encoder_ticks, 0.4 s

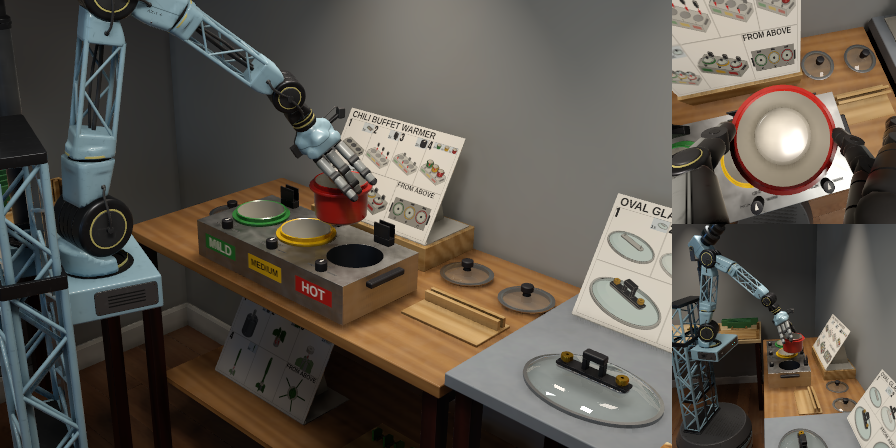R joints -18 4 -19 125 10 20 78, 673 2 289, 53 3 -85, 4 -100 -1, 130, tips 0 -78 176, 30 126 156, 0 76 179, -30 126 156. Torso joints 463. Base. Camera -287 -1910 1066, 41 82 -39, 90 -44 0
1848,2097,1832,3465,2166,2271,2934,130,0,-78,176,30,126,156,0,76,179,-30,126,156,463,0,0,2048

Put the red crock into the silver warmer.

1946,2130,1836,3491,2289,2222,2781,115,0,-40,178,30,126,156,0,19,176,-30,126,156,463,0,0,2048
